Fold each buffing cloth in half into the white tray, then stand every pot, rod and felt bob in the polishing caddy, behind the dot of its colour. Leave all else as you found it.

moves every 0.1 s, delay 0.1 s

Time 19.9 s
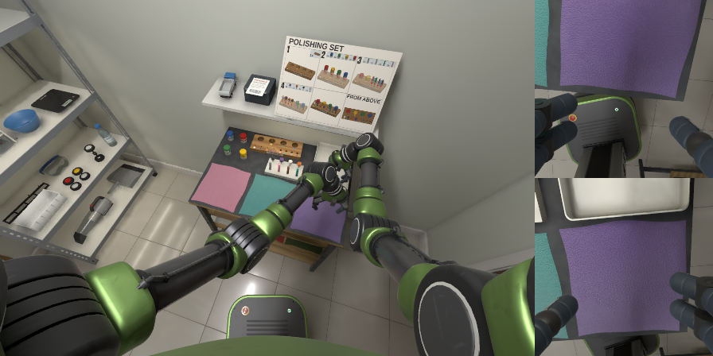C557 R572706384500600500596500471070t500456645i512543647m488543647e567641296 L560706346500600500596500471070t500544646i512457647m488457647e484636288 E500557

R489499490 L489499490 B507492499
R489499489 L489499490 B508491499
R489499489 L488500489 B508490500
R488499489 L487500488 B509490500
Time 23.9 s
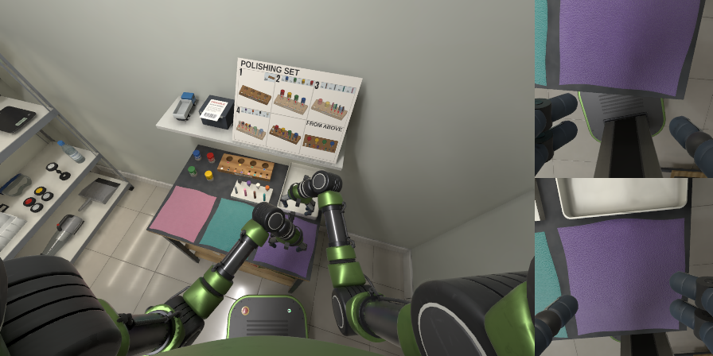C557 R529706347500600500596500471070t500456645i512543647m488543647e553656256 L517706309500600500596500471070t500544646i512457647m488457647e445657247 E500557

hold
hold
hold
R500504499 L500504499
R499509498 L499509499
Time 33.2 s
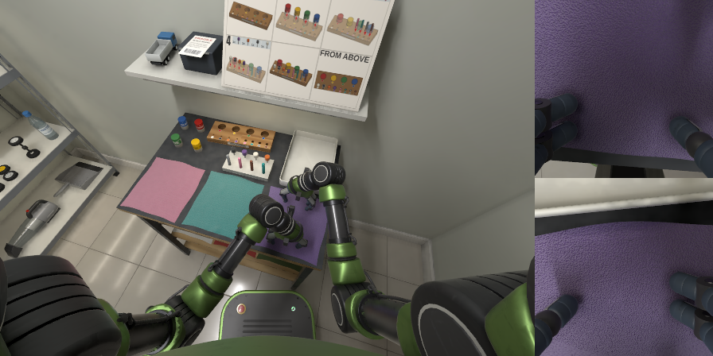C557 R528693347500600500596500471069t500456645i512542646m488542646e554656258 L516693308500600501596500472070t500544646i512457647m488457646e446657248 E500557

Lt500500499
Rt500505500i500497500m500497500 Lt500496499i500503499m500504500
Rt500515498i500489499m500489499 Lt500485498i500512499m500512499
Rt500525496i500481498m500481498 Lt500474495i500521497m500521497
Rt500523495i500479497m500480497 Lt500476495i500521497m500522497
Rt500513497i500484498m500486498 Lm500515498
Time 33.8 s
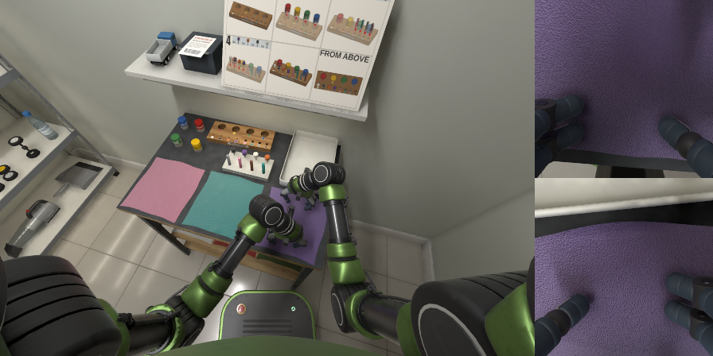C557 R528693346500600500596500471048t500470644i512536646m488534646e554656258 L516693308500600501596501472047t500530644i512465646m488466645e446657248 E500557

Rt500501500i500494499m500497500 Lt500499500i500503500m500503500
Rt500488504i500506502m500508502 Lt500513504i500492502m500492502
Rt500482504i500512502m500513502 Lt500520505i500486503m500485503
Rt500485503i500512502m500513502 Lm500487502
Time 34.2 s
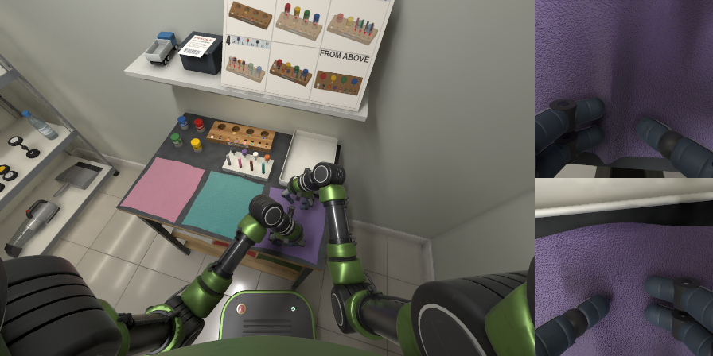C557 R528693346500600500596500471033t500475643i512525645m488525645e554656258 L516693308500600500596500472032t500524643i512474645m488475645e446657248 E500557

Ri500512502m500512502 Lt500510502i500490502m500488502
Rt500492501i500511502m500510502 Lt500506501i500492501m500490501
Rt500494501i500509501m500509501 Lt500506501i500493501m500491501
Ri500508501 Lt500506500i500493500
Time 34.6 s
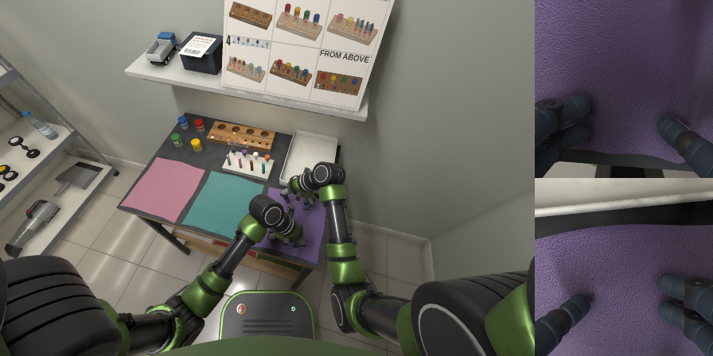C557 R528693347500600500596500472054t500463645i512534646m488534646e554656258 L516693308500600501596500472053t500535646i512465647m488465646e446657248 E500557

Rt500501500i500507501m500507501
Rt500504500i500500501m500500501 Lt500501500i500500501m500500501
Rt500506499i500497500m500496500 Lt500492499i500508500m500505500
Rt500516496i500487498m500487498 Lt500481496i500516498m500513498
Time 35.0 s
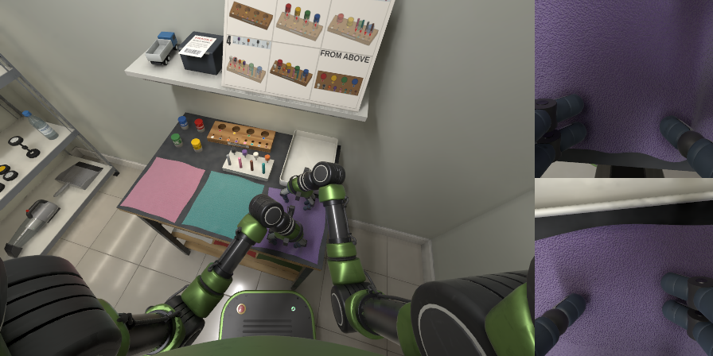C557 R528693347500600500596500471056t500463646i512536647m488536647e554656258 L516693308500600501596500472056t500536645i512462647m488464646e446657248 E500557

Rt500502500i500498500m500497500 Lt500473492i500523495m500521496
Rt500506499i500493499m500493499 Lt500506501i500501500m500499500
Rt500494502i500502501m500501501 Lm500492502
Rm500502501
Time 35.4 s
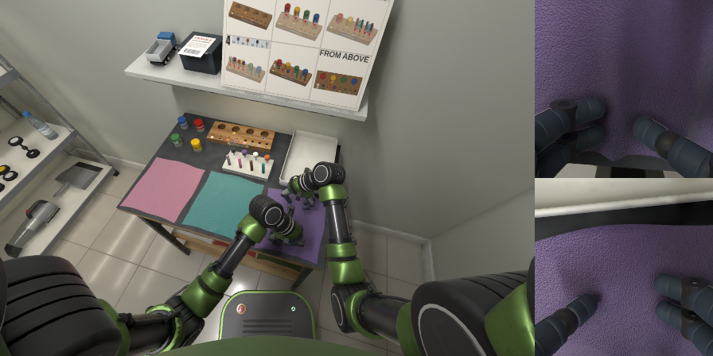C557 R528693346500600500596500471042t500472644i512531646m488531646e553656258 L516693308500600501596500472030t500523643i512475645m488476645e446657248 E500557

Rt500495501i500503501 Li500492501m500491501
Lt500503501i500494501m500492501
R500500499500500500500t500498500 L500500499i500495501m500492501
Li500495501m500493501
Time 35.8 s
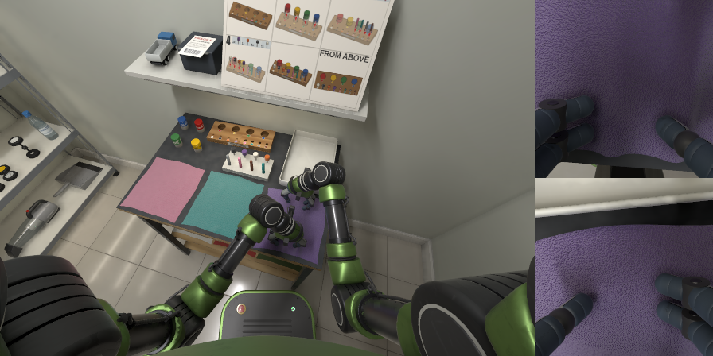C557 R528693346500600500596500471048t500467645i512532646m488532646e554656258 L516693308500600501596500472047t500533645i512469646m488469646e446657248 E500557

Rt500498500i500503501m500502501 Lt500502500m500494501
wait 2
Rm500502500 Lm500497501
hold
Rt500501500i500502500 Lm500498501
R500501499 L498501500
R500502499t500495500i500508500m500507500 L498502500t500507500i500492500m500492501
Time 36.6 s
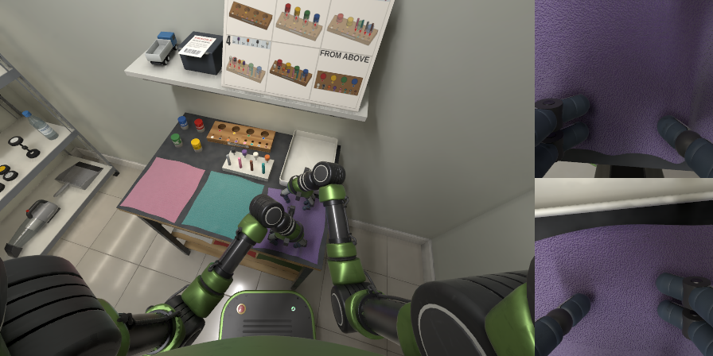C557 R528693346500600500596500471050t500466645i512533647m488533647e554656258 L516693308500600501596500472052t500534645i512465647m488466647e446657248 E500557

Rt500489500i500515500m500514500 Lt500512500i500487500m500486500
Rt500488500i500516500m500515500 L498502499i500486500m500484500
Rt500492500i500514500m500514500 L498502499t500510500m500483500
Rt500497500i500511499m500511499 L498502499t500509500m500486500
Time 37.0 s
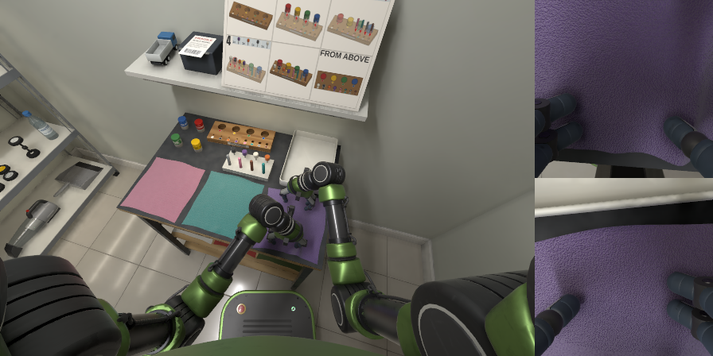C557 R528693346500600500596500471071t500455645i512544647m488543647e554656258 L516693308500600501596500472068t500540645i512454647m488458647e446657248 E500557

Lt500509500
R500501498t500501500i500502500m500502500 Lt500509500i500498499
Rt500509499i500490500m500491500 Lt500509500i500500499
Rt500519498i500481500m500482500 Lt500510500i500504500
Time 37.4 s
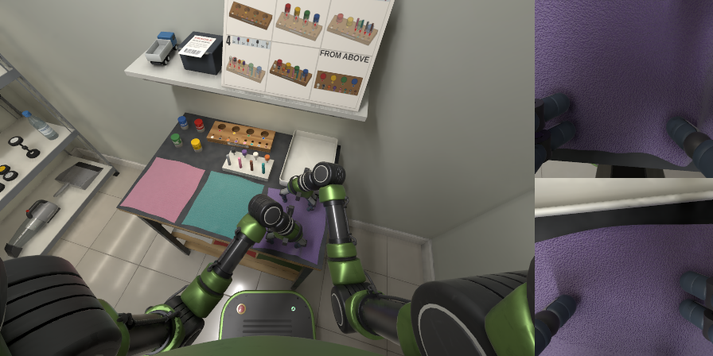C557 R528693346500600500596500471075t500456645i512549646m488548646e554656258 L515693308500600501596500472071t500542645i512451646m488455647e446657248 E500557

R500501499t500527495i500475498m500475498 Lt500510500i500505501m500492500
Rt500520496i500479498 Lt500510500i500505501m500493500
Rt500487502i500503501m500505501 Lt500510500i500503500
Rt500477504i500515502m500516502 Lt500503500i500501500m500497500
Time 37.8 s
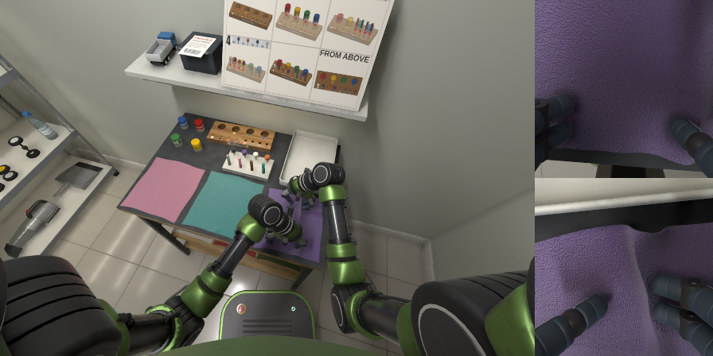C557 R528693346500600500596500471036t500477643i512529645m488530645e554656258 L515693308500600501596500472077t500548646i512455647m488453647e446657248 E500557

Ri500519502m500519502 Lt500489500i500505500m500504500
Rt500489500i500517500m500516500 Lt500478498i500512499m500512499
Rt500493500i500514500m500513500 Lt500472495i500519498m500520498
Rt500498500 Lt500476495i500519498m500520498
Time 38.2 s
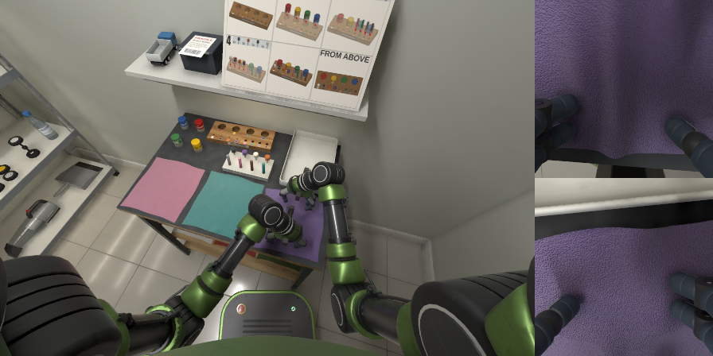C557 R528693346500600500596500471073t500455645i512545646m488545647e554656258 L515693308500600501596501472051t500530644i512463646m488460646e446657248 E500557

Lt500487497
Rt500501500m500504500 Lt500522503i500486501m500490501
Rt500501500i500504500 Lt500526505i500480502m500483502
Ri500503500m500502500 Lt500521503i500478501m500481502
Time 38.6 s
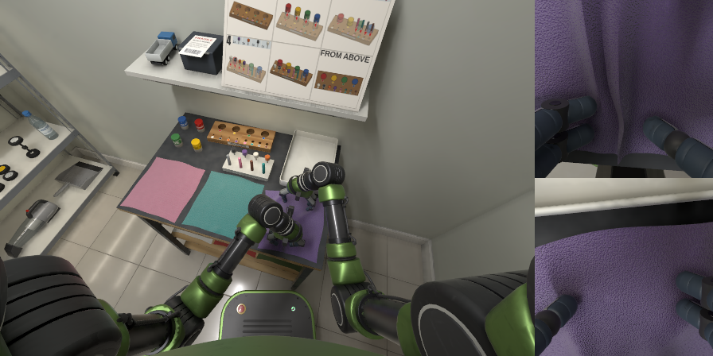C557 R528693346500600500596500472075t500456645i512547647m488547647e554656258 L515693308500600501596500472054t500536645i512465646m488465646e446657248 E500557

Ri500502500m500501500 Li500483500m500484501
Ri500501500 Lt500504500i500488499m500487500
Rm500499500 Lt500503500i500496500m500488500
Ri500499500 Li500505500m500489500
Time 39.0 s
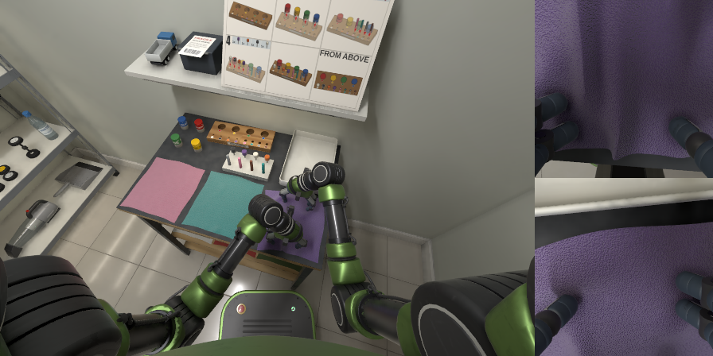C557 R528693346500600500596499472074t500456645i512547647m488547647e554656258 L515693308500600501596500472074t500544646i512448646m488456647e446657248 E500557

Rm500498500 Li500508500
Ri500498500 Li500507500m500492500
Ri500498500m500497500 Lm500493500
Ri500497500 L499501499m500494500
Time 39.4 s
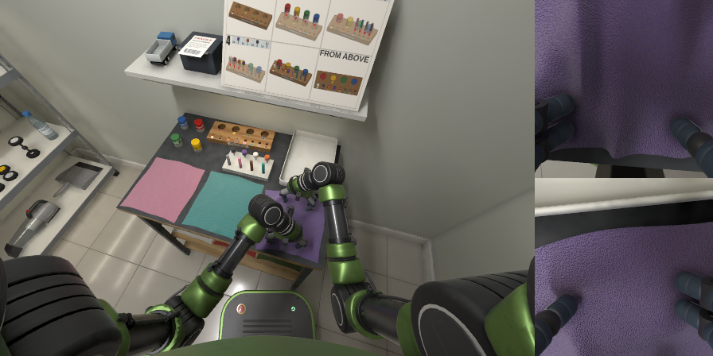C557 R528693346501600500596499472073t500456645i512546646m488546646e553656258 L515693308500600501596500472073t500545645i512456646m488453647e446657248 E500557

R499500499501499501500m500496500 L499500499m500495500
R499498499i500496500 L500498499500499500500m500496500
R498495499501498501500m500495500 L500496499500498500500m500498500
R497494500500497500500i500496500 L501495499500497500500
R497495500500496500500i500499500m500499500 L502495499500496500500t500499500m500505500
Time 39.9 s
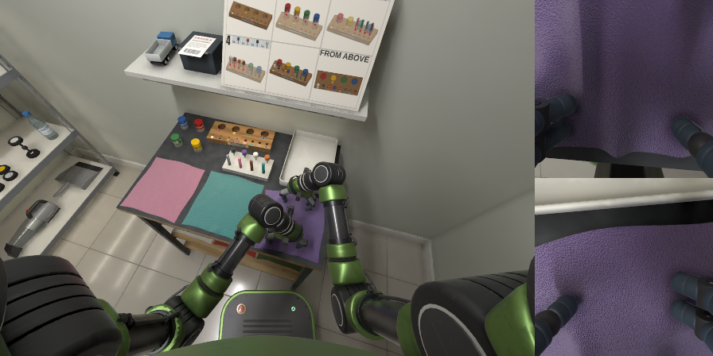C557 R528692346500600500596500474069t500456645i512543646m488542646e553656258 L515692308500600500596500474075t500545646i512456646m488451647e446657247 E500557

R496497500500496500500m500501500 L503497499500495500500i500501500m500506500
R496499499500495499500 L503499499500495500500
R496499499500495499500i500501500 L503500499500495500500m500503500
R496500500500495499500 L503500499500495501500
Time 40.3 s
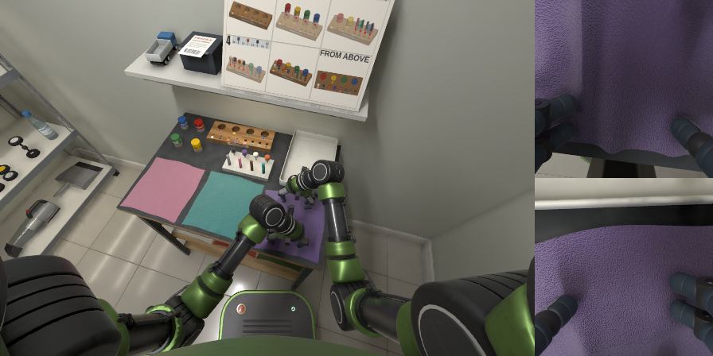C557 R526691346501600500598499479070t500456645i512542646m488543646e553656259 L516691308500600500598501479071t500545646i512457646m488456647e446657247 E500557

R496500500500496499500 L502500499500496501500
R497500500500497499500 L502499499500497501500
R498500499500498500500 L501501499
R499503499 L501503499
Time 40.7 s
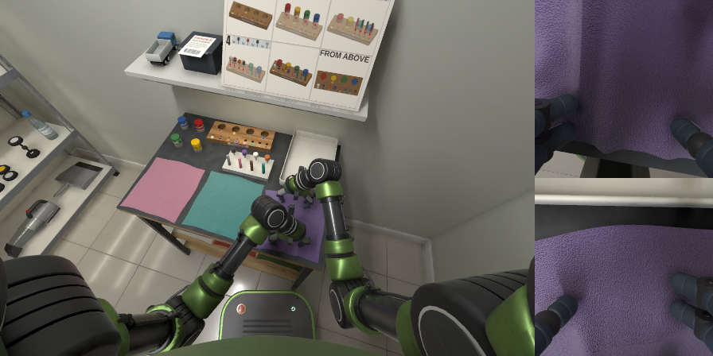C557 R525691346502600500598498483070t500456645i512543646m488543646e553656260 L517691308498600500599502483071t500545646i512457646m488457647e446657248 E500557

R500505499 L500505499
R500505499 L500505499
R500504499 L500504499
hold
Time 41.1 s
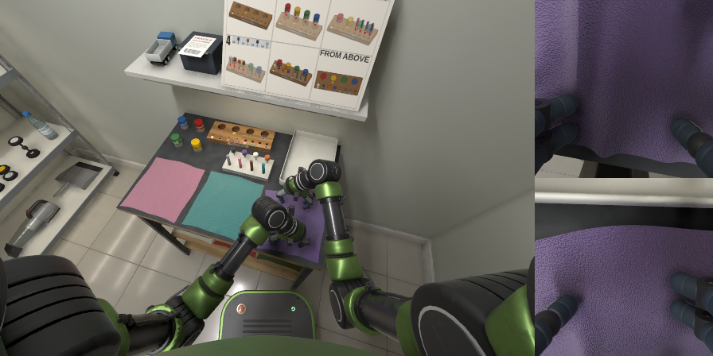C557 R525693347501600500599499483070t500456645i512543646m488543646e553656260 L518693308499600500599501483070t500544645i512457646m488457647e446657248 E500557

hold
hold
R500502499499500499500t500501500i500499500 Lt500499500
Rt500507500i500495500m500495500 Lt500493500i500506500m500505500
Rt500513499i500491500m500491500 Lt500486498i500511499m500511499
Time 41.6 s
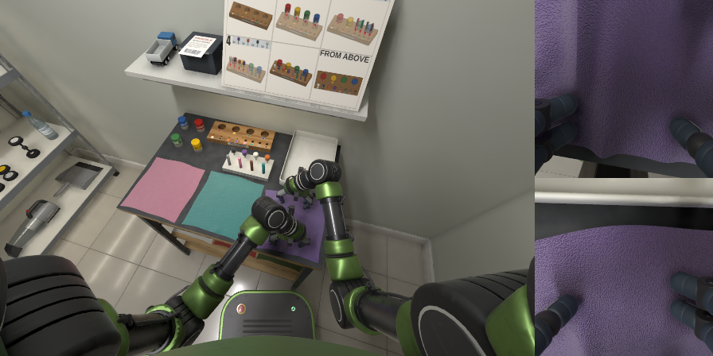C557 R525693347501600500599499483069t500456645i512542646m488542646e553656260 L518693308499600500599501483069t500544645i512458646m488457647e446657248 E500557

R500502499500500499500t500517498i500488499m500487499 Lt500481498i500514499m500515499
Rt500516498i500489499m500489499 Lt500483498i500512499m500514499
Rt500510499i500491499m500491499 Li500508499m500511499
Rt500505500i500494500 Lt500497500i500506500
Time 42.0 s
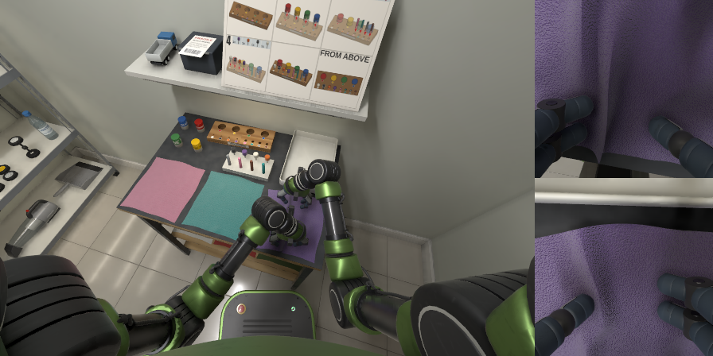C557 R525693347501600500599499483043t500471644i512532646m488531646e553656260 L517693308498600500599502483039t500525643i512471645m488467646e446657248 E500557

Rt500500501i500498500m500499500 Lt500502501i500501501m500505500
R501501498500500499500t500496501i500503501m500503501 L500501499t500507502i500496501m500501501
Rt500492501i500506501m500506501 Lt500511502i500492501m500497501
Rt500494502i500503501m500503501 Lt500509502i500494501m500499501
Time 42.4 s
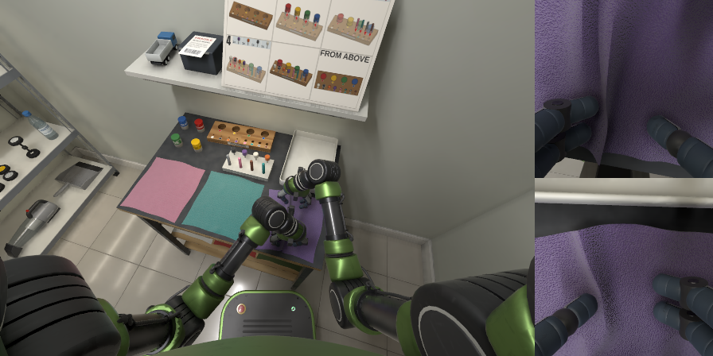C557 R525693347502600500599498483044t500470644i512531646m488531646e553656260 L517693308498600500599502483042t500528645i512470646m488468646e446657248 E500557

Rt500494502m500502501 Lt500508501i500495500
Rt500498501 Lt500505501i500499500m500501500
Rt500497501i500498500m500499500 Lt500505501m500501500
Rt500500501i500496500m500496500 Lt500501501i500503501m500503501
Rt500506499i500494499m500494499 Lt500496500i500503500m500504500
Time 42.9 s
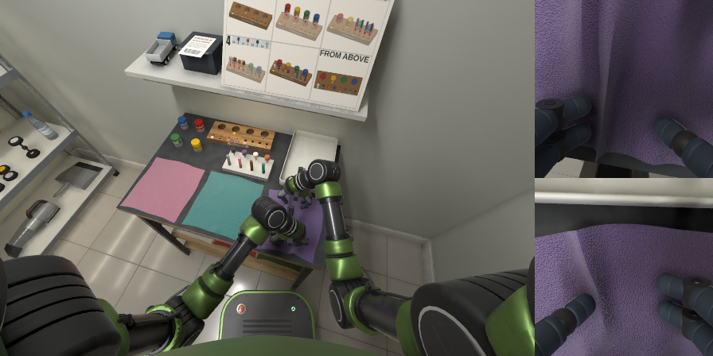C557 R525693347502600500599498483045t500470645i512532647m488533647e553656260 L517693308499600500599501483047t500531645i512467646m488468646e446657248 E500557

Rt500514497i500489498m500488498 L500502499501500501500t500486497i500511498m500511498
Rt500517495i500488497m500487497 Lt500477492i500518495m500518495
R501502499t500511497i500493498m500492498 Lt500482494i500514497m500517496
Rt500504500i500497500m500496500 L501501499t500493498i500507499m500510498
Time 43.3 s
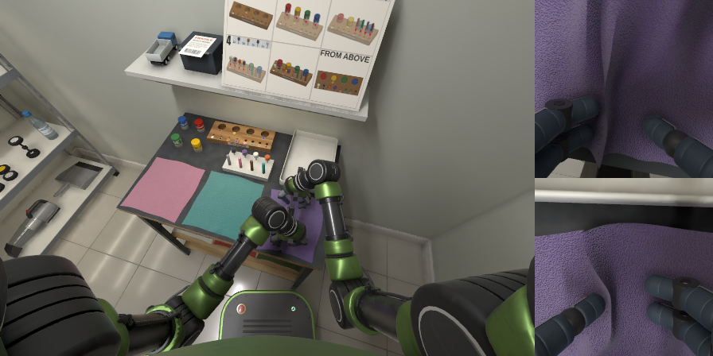C557 R525693346502600500599498484021t500483642i512521644m488522645e553656260 L517693308498600501599502483018t500515641i512480644m488479644e446657247 E500557

Rt500498502i500500501m500499501 Lt500501503i500501501m500502501
Rt500497502m500500501 Lt500504504i500499502m500499502
Rt500497502i500501501 Lt500504503i500498502m500498502
Rt500497502i500502501m500501501 Lt500503502
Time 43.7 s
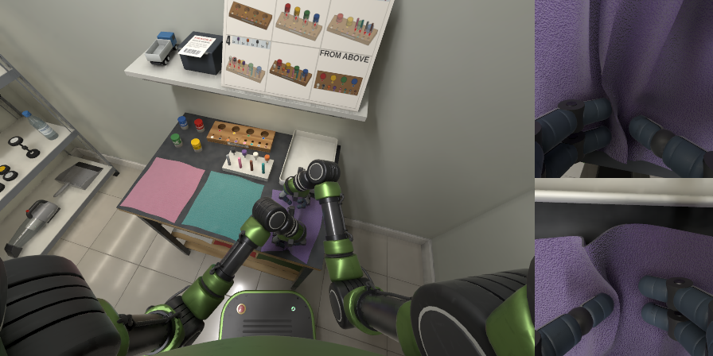C557 R525693346502600500599498484020t500483643i512520645m488520645e553656260 L517693308498600501599502483013t500513642i512483645m488484644e446657247 E500557

Lt500503502
Lm500499501
R499501499500500499500t500502500i500497500m500497500 Lt500498500i500503500m500503500
R499502499499500497500t500511496i500490497m500490497 L500502499500500502500t500490496i500510497m500510497
Rt500519491i500483494m500483494 L500502499500499504500t500481491i500517494m500517494
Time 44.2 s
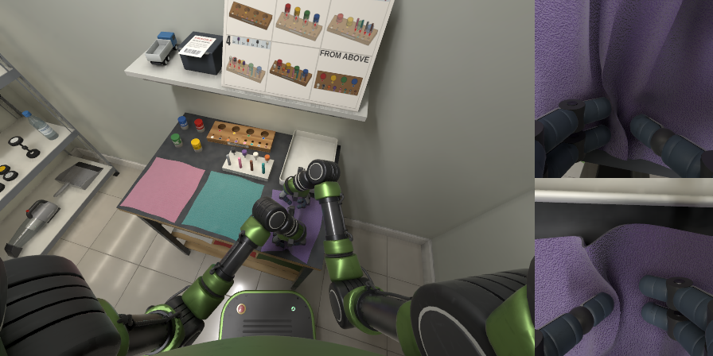C557 R525693346504600500599496483015t500486643i512517645m488519645e553656260 L517693308497600501599503483009t500511643i512485645m488485645e446657248 E500557

R499502500500500498500t500520490i500483494m500481493 Lt500481491i500516494m500517494
R500500500t500513494i500488496m500487496 Li500513495m500514495
R500500499500500499500t500510496i500490497m500489497 Lt500486493
R500500499t500510496 Lt500485493i500514495m500514495
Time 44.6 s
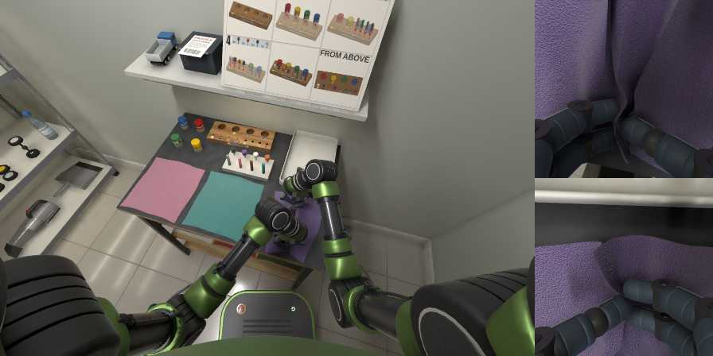C557 R525694346505600499598495483000t500497639i512508643m488509643e552656261 L517694308494600501599506484000t500506641i512489644m488490644e447657248 E500557

Rt500511495i500489496m500488496 Lt500485492
Rt500512494i500488495m500487495 Lt500484492
Li500515494m500515494
Rt500513494i500487495
Rm500487494
Rt500513493m500486494
Rt500514493i500486494 Lt500483491
